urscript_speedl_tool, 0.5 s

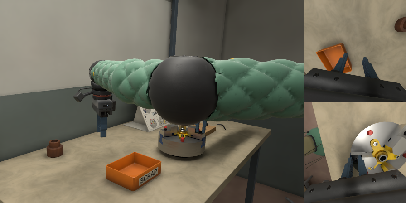R 219 326 1016, 0 100 0, -91 0 41, 15. L -167 300 861, -1 100 0, -41 0 91, 46. Base. Camera 451, 1 21 98, 100 -5 0

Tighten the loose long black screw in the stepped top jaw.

speedl(in_tool([-0.001, -0.011, -0.001, -0.01, -0.01, -1.92]), a=5) # right
rq_move(219) # right
speedl(in_tool([0.000, 0.000, 0.000, 0.00, 0.00, 0.00]), a=5) # left
rq_move(149) # left
set_base([0.000, 0.000, 0.000])
